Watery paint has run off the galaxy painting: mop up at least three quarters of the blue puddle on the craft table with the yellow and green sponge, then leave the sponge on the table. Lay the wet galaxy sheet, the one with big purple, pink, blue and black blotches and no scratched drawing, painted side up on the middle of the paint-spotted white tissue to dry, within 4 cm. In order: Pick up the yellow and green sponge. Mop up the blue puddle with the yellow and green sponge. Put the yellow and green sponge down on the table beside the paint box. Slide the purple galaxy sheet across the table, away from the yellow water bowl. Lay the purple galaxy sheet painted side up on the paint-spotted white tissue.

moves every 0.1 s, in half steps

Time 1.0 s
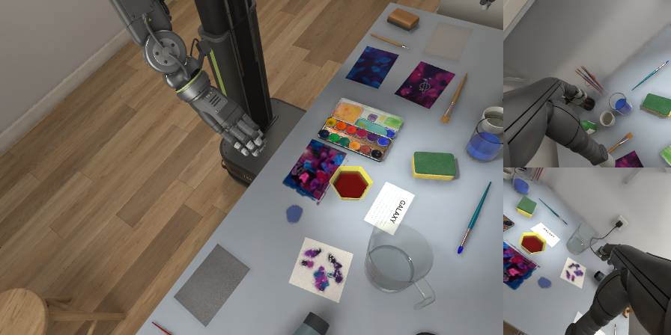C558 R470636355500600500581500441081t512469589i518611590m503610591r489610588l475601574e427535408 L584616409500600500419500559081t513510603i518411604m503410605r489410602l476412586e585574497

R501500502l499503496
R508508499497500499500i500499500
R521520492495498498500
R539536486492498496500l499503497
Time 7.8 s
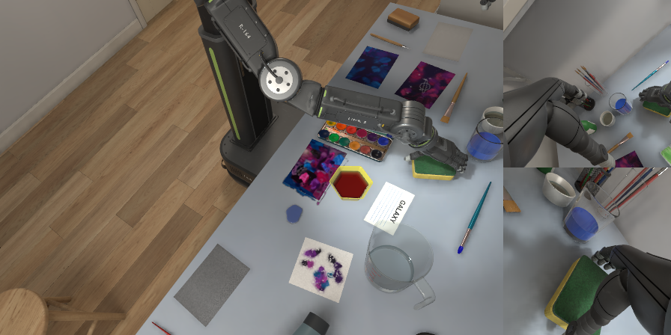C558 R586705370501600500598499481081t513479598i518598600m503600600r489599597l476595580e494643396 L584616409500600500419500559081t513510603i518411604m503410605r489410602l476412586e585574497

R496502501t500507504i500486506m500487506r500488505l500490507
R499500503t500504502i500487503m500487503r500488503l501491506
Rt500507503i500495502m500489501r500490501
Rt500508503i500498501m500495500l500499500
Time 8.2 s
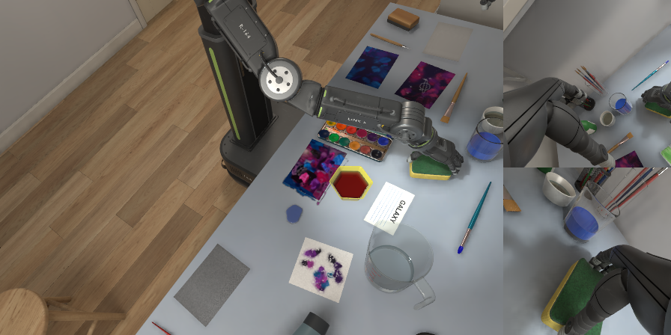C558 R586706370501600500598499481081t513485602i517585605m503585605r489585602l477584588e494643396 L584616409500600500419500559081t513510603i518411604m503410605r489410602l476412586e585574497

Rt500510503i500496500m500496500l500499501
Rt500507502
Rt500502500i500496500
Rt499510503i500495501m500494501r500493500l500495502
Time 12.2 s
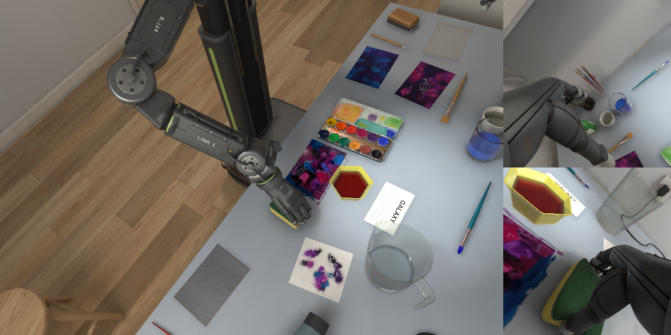C558 R495707345500600500577500436073t513492603i517579605m503576605r489574602l477572592e419621383 L584616409500600500419500559081t513510603i518411604m503410605r489410602l476412586e585574497

R470502524
R470502524
R470502524
R477502519
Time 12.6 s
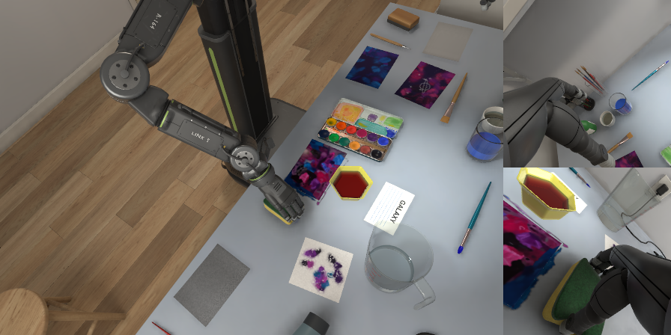C558 R491707348500600500577500436073t513492603i517579605m503576605r489574602l477572592e416617383 L584616409500600500419500559081t513510603i518411604m503410605r489410602l476412586e585574497

R486502514
hold
hold
hold
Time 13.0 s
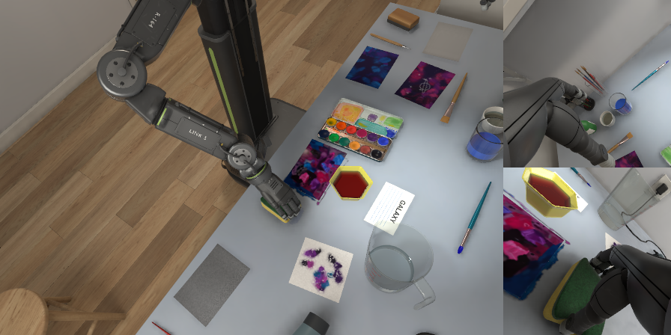C558 R489707349500600500577500436073t513492603i517579605m503576605r489574602l477572592e415616383 L584616409500600500419500559081t513510603i518411604m503410605r489410602l476412586e585574497

R498476505501496502500
R500448504501492502500
R507412506500488500500
R522390509500484500500
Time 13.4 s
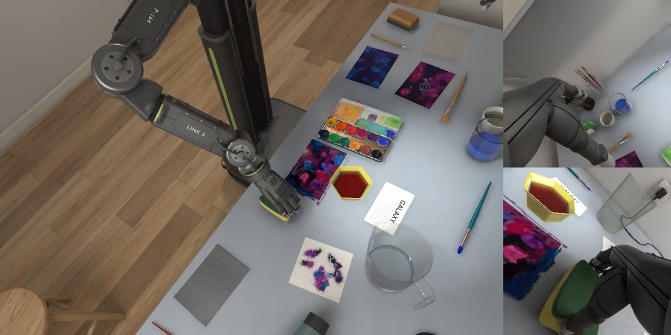C558 R489703349500600500578500437073t513492604i517579605m503576605r489573602l477572592e416610381 L584616409500600500419500559081t513510603i518411604m503410605r489410602l476412586e585574497

R557400515500482500500
R592426524500480500500
R617458529500480500500
R634478534502478499500
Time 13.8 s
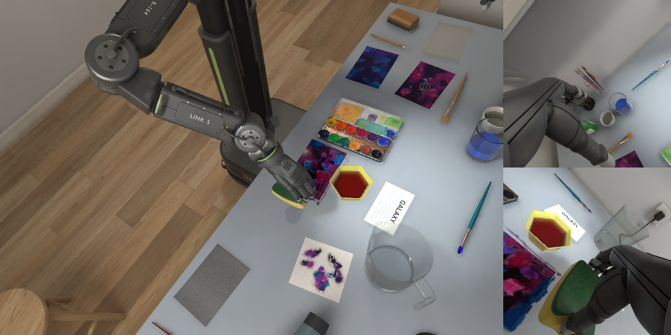C558 R500689351499600499584500446072t513493604i517578605m503576605r489573602l477572592e417609380 L584616409500600500419500559081t513510603i518411604m503410605r489410602l476412586e585574497

R642490537502480499500
R648494537500478500500
R650496538500480500500
R650494538499480498500
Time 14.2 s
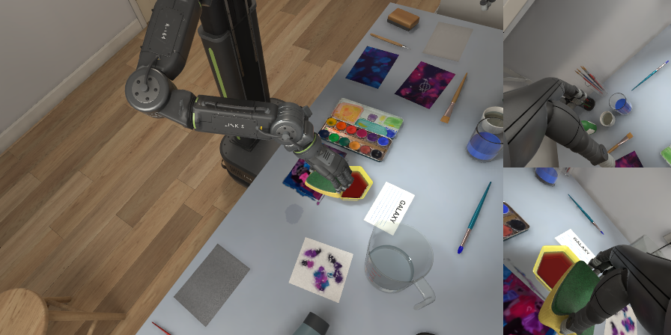C558 R522688356499600500589501455072t513493604i517578605m503576605r489573602l477572592e429631382 L584616409500600500419500559081t513510603i518411604m503410605r489410602l476412586e585574497

R648494537499480498500
R647496535497480499500
R645496534497482499500
R645496534497482499500
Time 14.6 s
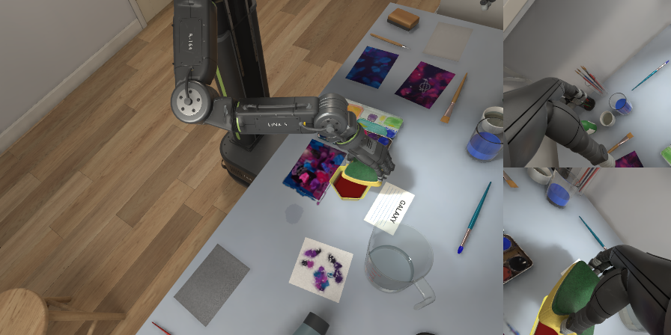C558 R545688361499600501594501465071t513493604i517578605m503576605r489573602l477572592e450642383 L584616409500600500419500559081t513510603i518411604m503410605r489410602l476412586e585574497

R645496534499482498500
R645498534499482498500
R645498534499482498500
R640504534497482499500
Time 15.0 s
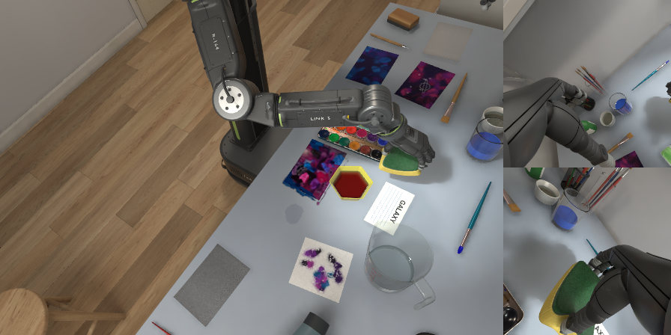C558 R568688366499600501597501474071t513493604i517578605m503576605r489573602l477572592e472644386 L584616409500600500419500559081t513510603i518411604m503410605r489410602l476412586e585574497

R624530529497486499500
R600558523497488499500
R563582515
R531590508
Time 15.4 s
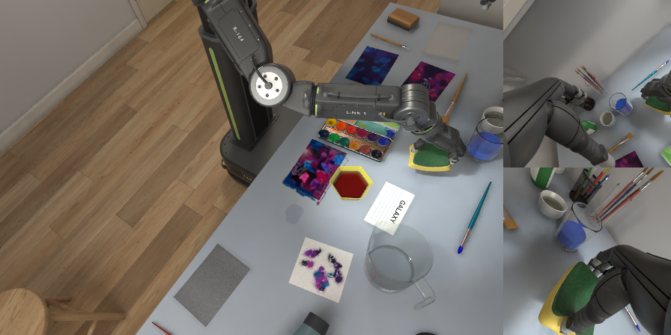C558 R585694370499600501598501482071t513493604i517578605m503576605r489573602l477572592e491642393 L585616409500600500419500559081t513510603i518411604m503410605r489410602l476412586e585574497

R508582504
R498566501
R494542500
hold
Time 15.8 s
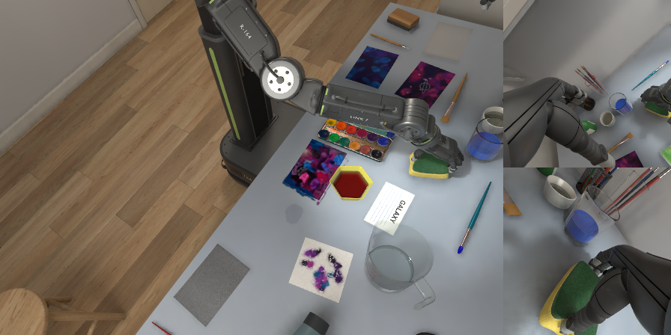C558 R587705370500600500598500482072t513493604i517578605m503576605r489573602l477572592e496644397 L584616409500600500419500559081t513510603i518411604m503410605r489410602l476412586e585574497

hold
R496506501
hold
hold
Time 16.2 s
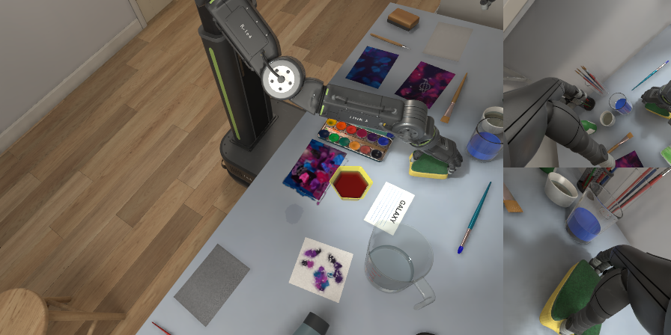C558 R587706371500600500598500482073t513492603i517578605m503576605r489573602l477572592e496644398 L584616409500600500419500559081t513510603i518411604m503410605r489410602l476412586e585574497

R496502500t499506501m500499500
R496500500t499501500i500504499m500506499r500505500l499507498
Rt499492497i500516495m500518496r500516498l499519492
Rt500486493i500522492m500523494r500524493l500523488
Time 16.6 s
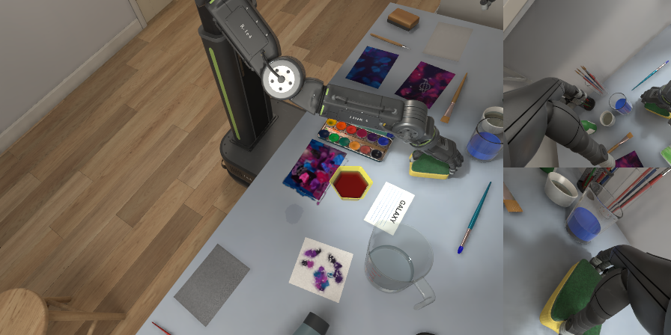C558 R587706370499600500598501482081t513489603i517584604m503583604r489580602l476580590e496644398 L584616409500600500419500559081t513510603i518411604m503410605r489410602l476412586e585574497

Rt501486492i500519492m501518494r500524492
Rt499490493m501512495r500517493l501508494
Rt499497497r500508497l500504496
Rt499500500l499504497
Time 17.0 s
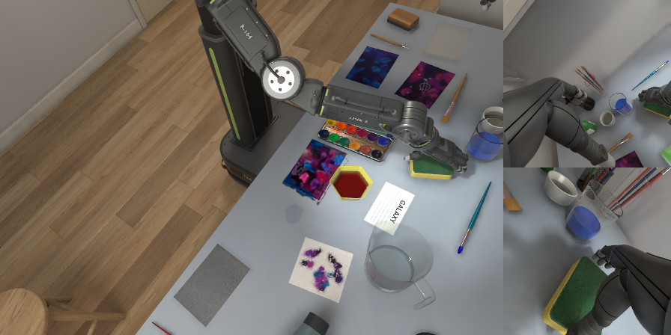C558 R587706370499600500598500482081t513475594i517602596m504602598r489604594l477596579e496644398 L584616409500600500419500559081t513510603i518411604m503410605r489410602l476412586e585574497

R499494503t500498498i500503497m500504497r500503498l499505495
R499474503t500493494i500507494m500508494r500507494l498508491
R495448504l498506493
R478422510499504498500t500496496m500505496l498505494
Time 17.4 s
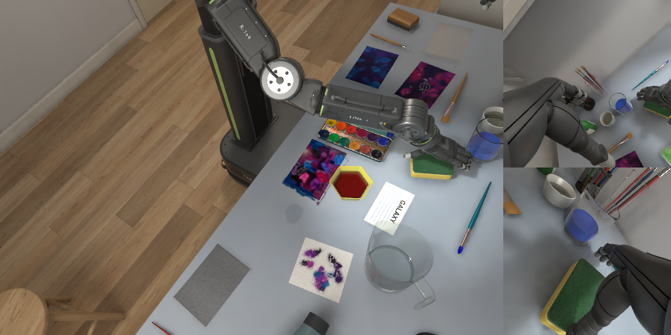C558 R587704370500600500598500482081t512470590i517608591m504609593r489609589l475603572e495644397 L585616409500600500419500559081t513510603i518411604m503410605r489410602l476412586e585574497

R455412517499510496500
R419434523498518494500l500501499
R388468531495526493500
R366496536495532491500e350542487
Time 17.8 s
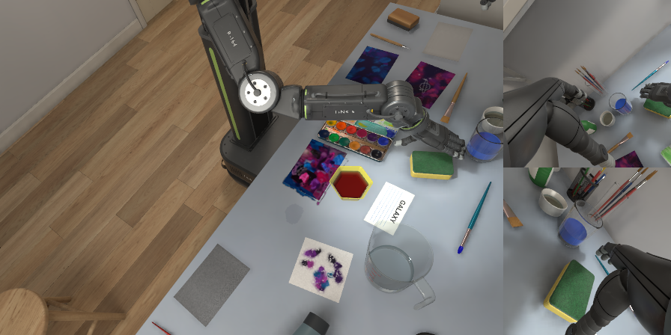C558 R580693372502600499597498476081t512469589i517610590m504611591r489611588l474606569e480647391 L585616409500600500419500559081t513510603i518411604m503410605r489410602l476412586e585574497

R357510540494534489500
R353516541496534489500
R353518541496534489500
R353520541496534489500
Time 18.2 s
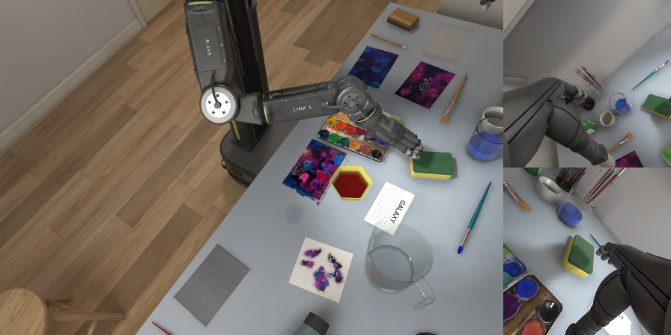C558 R556695378508600494590491457081t512469589i517610590m504611591r489611588l474605569e456653392 L584616409500600500419500559081t513510603i518411604m503410605r489410602l476412586e585574497

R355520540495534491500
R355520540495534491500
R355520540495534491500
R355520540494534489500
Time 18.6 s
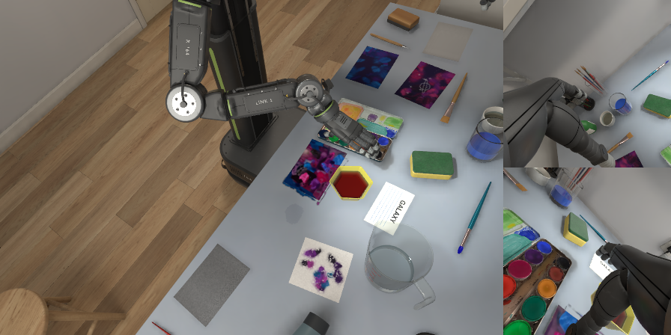C558 R534698384512599490580484442081t512469589i517610590m504611591r489611588l474605569e434654399 L584616409500600500419500559081t513510603i518411604m503410605r489410602l476412586e585574497

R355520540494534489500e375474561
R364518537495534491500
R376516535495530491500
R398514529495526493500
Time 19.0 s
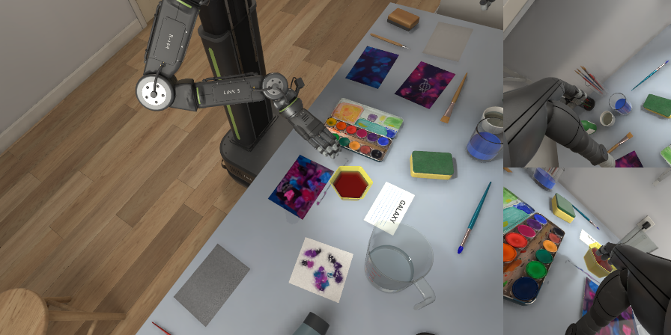C558 R513701389515598485568479430081t512469589i517610590m504611591r489611588l474605569e415650408 L584616409500600500419500559081t513510603i518411604m503410605r489410602l476412586e585574497

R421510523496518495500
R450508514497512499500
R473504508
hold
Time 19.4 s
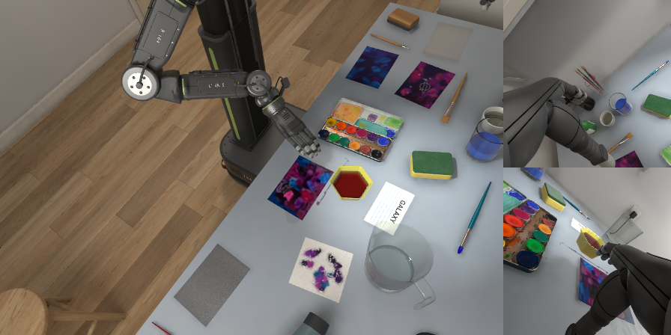C558 R503702392516597483561476425081t512469589i517610590m504611591r489611588l474605569e408647414 L584616409500600500419500559081t513510603i518411604m503410605r489410602l476412586e585574497

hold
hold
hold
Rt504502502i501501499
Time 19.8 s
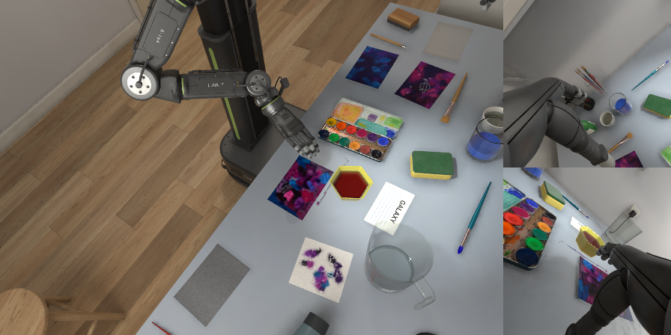C558 R502703392516597482561476424081t512469589i517610590m504611591r489611588l474605569e407647415 L584616409500600500419500559081t513510603i518411604m503410605r489410602l476412586e585574497

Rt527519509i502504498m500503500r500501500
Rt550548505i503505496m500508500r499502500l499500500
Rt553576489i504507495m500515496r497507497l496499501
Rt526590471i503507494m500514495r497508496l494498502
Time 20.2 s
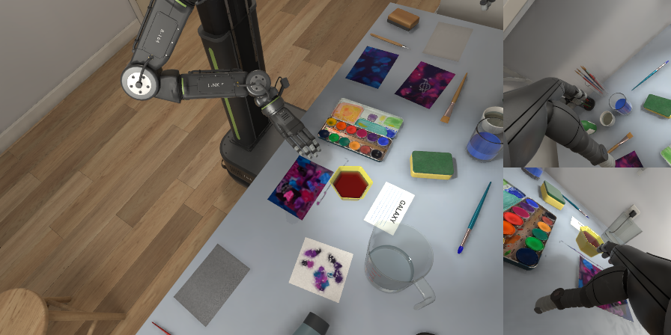C558 R502703392516597482561476424081t559508596i520615586m504620590r488614587l473605570e407647415 L584616409500600500419500559081t513510603i518411604m503410605r489410602l476412586e585574497

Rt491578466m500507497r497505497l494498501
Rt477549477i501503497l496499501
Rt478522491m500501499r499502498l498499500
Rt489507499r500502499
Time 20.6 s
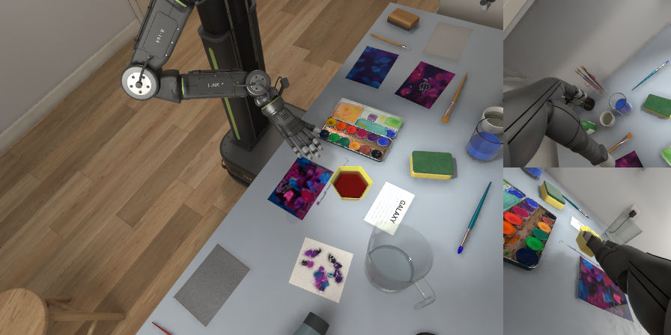C558 R502703392516597482561476424026t553585562i522620582m504627587r485619584l468602574e407647415 L584616409500600500419500559081t513510603i518411604m503410605r489410602l476412586e585574497

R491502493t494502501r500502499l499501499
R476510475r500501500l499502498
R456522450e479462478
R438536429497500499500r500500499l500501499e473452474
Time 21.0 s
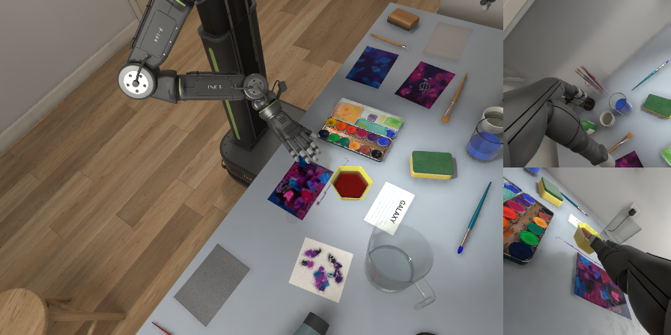C558 R500704389516597482561476424025t547587563i523621581m504629585r485622582l467603572e406644413 L584616409500600500419500559081t513510603i518411604m503410605r489410602l476412586e585574497

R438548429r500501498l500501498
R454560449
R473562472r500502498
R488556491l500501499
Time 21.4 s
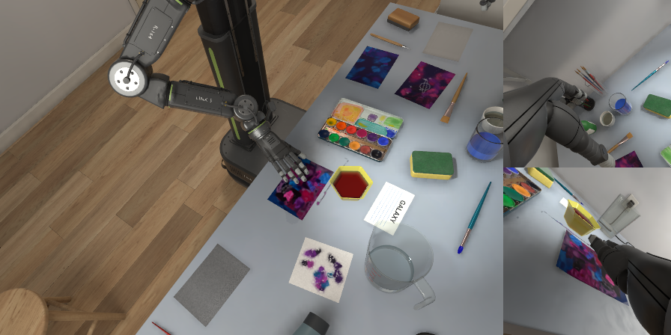C558 R492712379516597481561475425025t547587563i523621581m504629585r485621583l467603573e403641412 L584616409500600500419500559081t513510603i518411604m503410605r489410602l476412586e585574497

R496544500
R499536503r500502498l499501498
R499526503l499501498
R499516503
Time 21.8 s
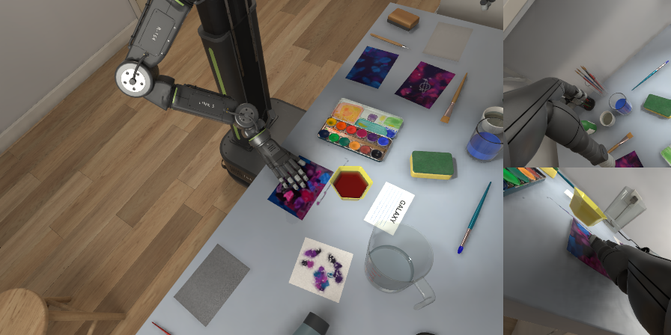C558 R491719379516597481561475425025t547587563i523621581m504629585r485623581l467603572e405645416 L584616409500600500419500559081t513510603i518411604m503410605r489410602l476412586e585574497

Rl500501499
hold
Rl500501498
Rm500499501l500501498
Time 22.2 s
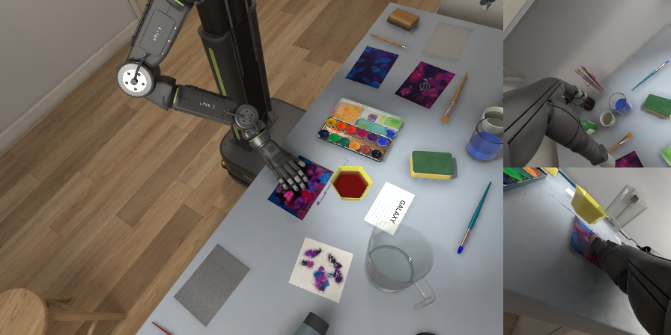C558 R491720379516597481561475425025t547587563i523621581m504629585r485623581l467603572e405646416 L584616409500600500419500559081t513510603i518411604m503410605r489410602l476412586e585574497

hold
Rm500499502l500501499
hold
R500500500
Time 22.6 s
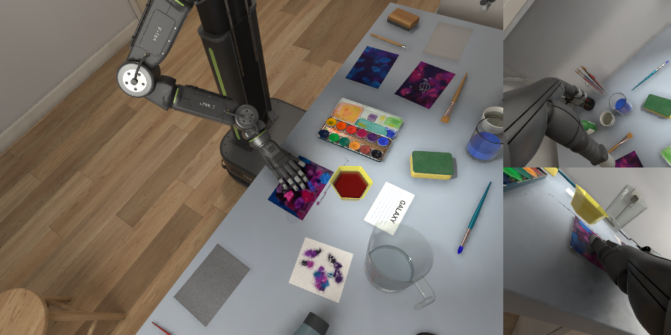C558 R491720379516597481561475425025t547587563i523621581m504630585r485623581l467603572e405646416 L584616409500600500419500559081t513510603i518411604m503410605r489410602l476412586e585574497

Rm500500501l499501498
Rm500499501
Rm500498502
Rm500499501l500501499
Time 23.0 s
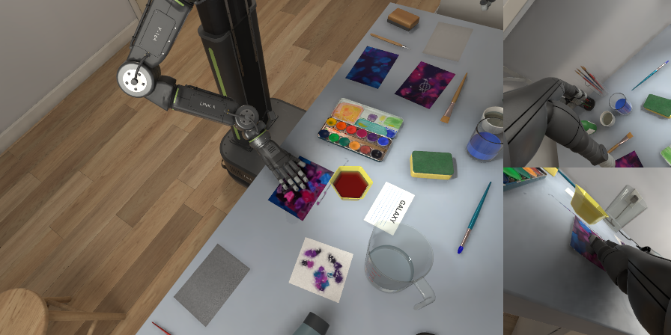C558 R491720379516597481561475425025t547587563i523621581m504629586r485623581l466603573e405646416 L584616409500600500419500559081t513510603i518411604m503410605r489410602l476412586e585574497

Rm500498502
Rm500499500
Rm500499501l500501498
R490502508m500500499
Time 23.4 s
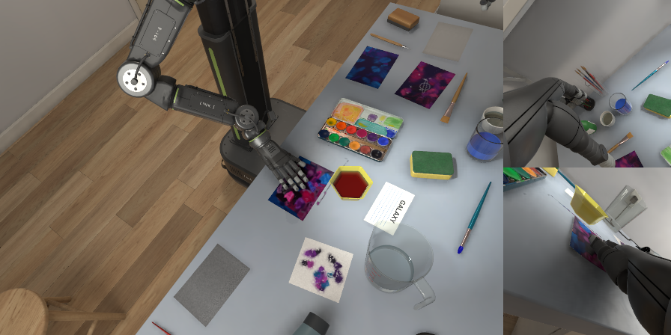C558 R491720379517597481561474425025t547587563i523621581m504629586r485623581l466604571e405646416 L584616409500600500419500559081t513510603i518411604m503410605r489410602l476412586e585574497

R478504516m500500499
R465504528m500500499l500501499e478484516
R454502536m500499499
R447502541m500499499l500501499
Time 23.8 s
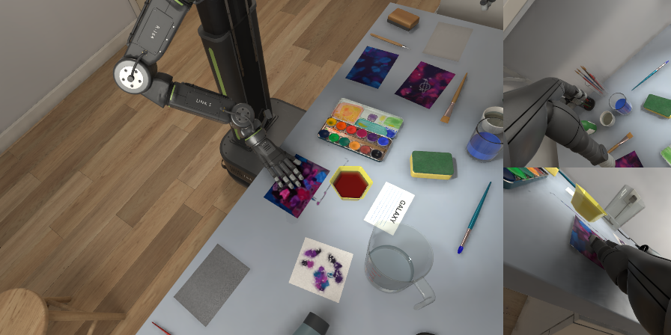C558 R487720382517597481561474425025t547587563i523621581m504629585r485623581l467603572e403644419 L584616409500600500419500559081t513510603i518411604m503410605r489410602l476412586e585574497

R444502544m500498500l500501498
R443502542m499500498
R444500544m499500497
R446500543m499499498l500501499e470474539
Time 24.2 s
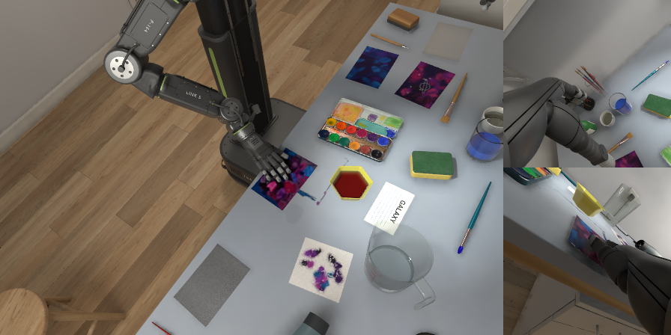C558 R479720388517597481561475425025t547587563i523621581m504630583r485623581l467603572e397640426 L584616409500600500419500559081t513510603i518411604m503410605r489410602l476412586e585574497

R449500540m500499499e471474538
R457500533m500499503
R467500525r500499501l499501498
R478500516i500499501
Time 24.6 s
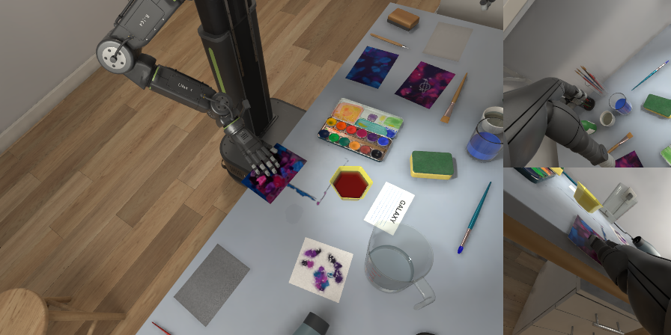C558 R472720393516597481561475425026t547587563i523621581m503630583r485623581l467604571e393637432 L584616409500600500419500559081t513510603i518411604m503410605r489410602l476412586e585574497

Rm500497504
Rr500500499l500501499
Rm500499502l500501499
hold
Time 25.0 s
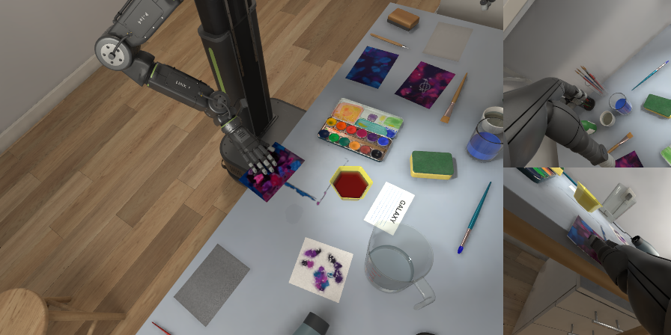C558 R471720394516597481561475425025t547587563i523620581m503629584r486622582l466603572e392636433 L584616409500600500419500559081t513510603i518411604m503410605r489410602l476412586e585574497

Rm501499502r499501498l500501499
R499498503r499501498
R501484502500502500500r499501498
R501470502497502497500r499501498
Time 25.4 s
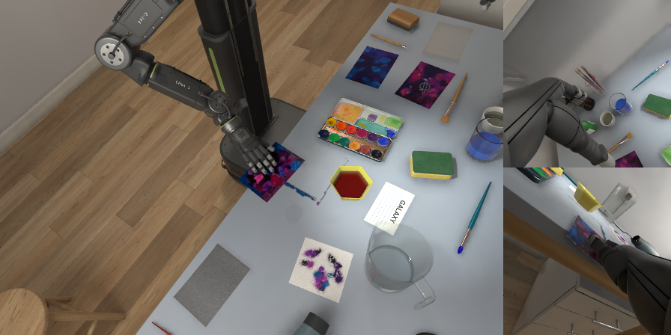C558 R471720394516597481561475425025t547587563i523620581m504630585r485621583l466604571e392636433 L584616409500600500419500559081t513510603i518411604m503410605r489410602l476412586e585574497

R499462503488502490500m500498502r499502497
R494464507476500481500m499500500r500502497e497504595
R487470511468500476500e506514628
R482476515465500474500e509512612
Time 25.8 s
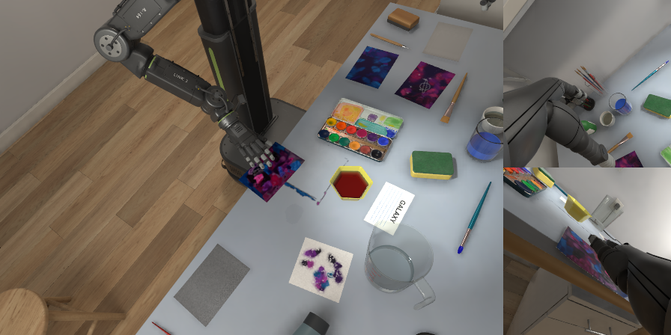C558 R471715394522594474558466426024t547587563i523620582m504628586r485621584l466604571e391636443 L584616409500600500419500559081t513510603i518411604m503410605r489410602l476412586e585574497

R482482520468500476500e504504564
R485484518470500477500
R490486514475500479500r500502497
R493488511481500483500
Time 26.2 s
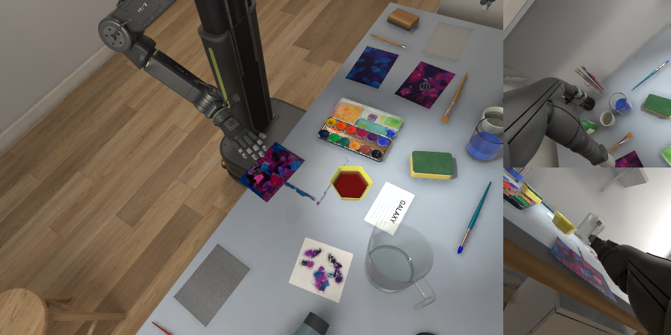C558 R468711395534583457552445435025t547587563i523620582m503629586r485620584l466604570e392636450 L584616409500600500419500559081t513510603i518411604m503410605r489410602l476412586e585574497

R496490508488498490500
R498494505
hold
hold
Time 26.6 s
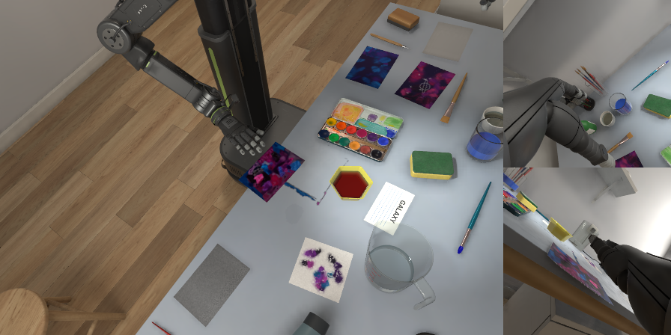C558 R468710396538579453550439438025t547587563i523620582m503629586r485620584l466604570e391635449 L584616409500600500419500559081t513510603i518411604m503410605r489410602l476412586e585574497

hold
hold
Rt503499500i500499501l500500499
Rt516484509i498492508m500495504r500501499
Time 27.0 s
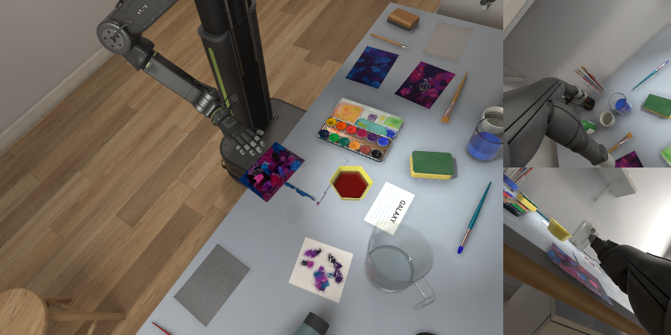C558 R468710396538579453550439438025t547587563i523620582m503629586r485620584l466604571e391635449 L584616409500600500419500559081t513510603i518411604m503410605r489410602l476412586e585574497

Rt518460525i497484515m500486512r501494506l501498503
Rt500436537i496477518m500473516r503481514l504494507
Rt464422535i497478515m500470513r504475516l508488511
Rt454437520i498483509m500475508r503479511l508487511
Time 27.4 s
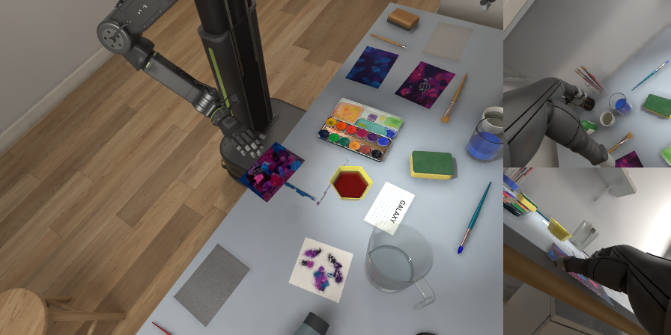C558 R468710396538579453550439438059t555530599i519599600m503604602r488604597l470598578e391635449 L584616409500600500419500559081t513510603i518411604m503410605r489410602l476412586e585574497

Rt463462505m500486503r502486505
Rt482481497
Rt492492498
R500500500497502497500t494506500i500495500m500494500r500493501l501495503
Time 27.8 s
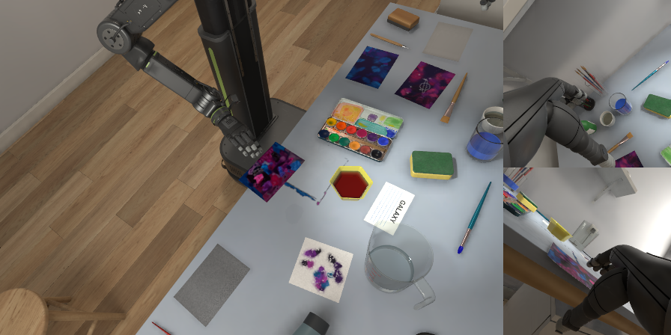C558 R468710396538579453550439438081t518492604i518588605m503590605r490591602l475588585e391635449 L584616409500600500419500559081t513510603i518411604m503410605r489410602l476412586e585574497

R499502496490502491500t495514501i500490501m500488501r500488501l502492505
R498504490479502484500t497515501i500489500m500487500r500487500l501492505
R496504484470500477500t499511500m500488500r500489500l501494503
R498506484467500474500t500511500i500493499m500488500r500489500l500492503
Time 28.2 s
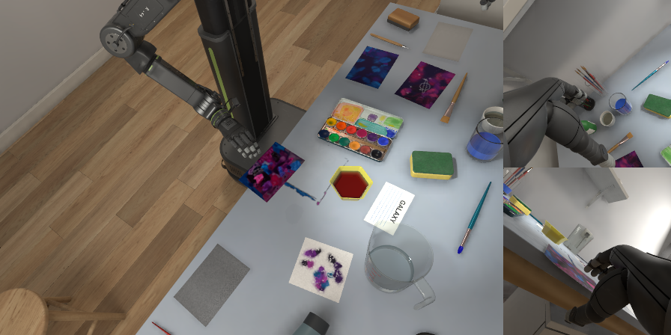C558 R468711394543573446545431443058t513505605i518575606m503577605r490577602l477580590e393638447 L584616409500600500419500559081t513510603i518411604m503410605r489410602l476412586e585574497

R500506483466498472500t500512500i500490500m500488500r500488500l500490502
R506504481467498474500t500513500i500488500m500488500r500488500l500490501
R512504474470498477500i500488500m500489500r500488500l500488500
R521504469473500480500t500503500i500495500m500495500r500495500l500490500
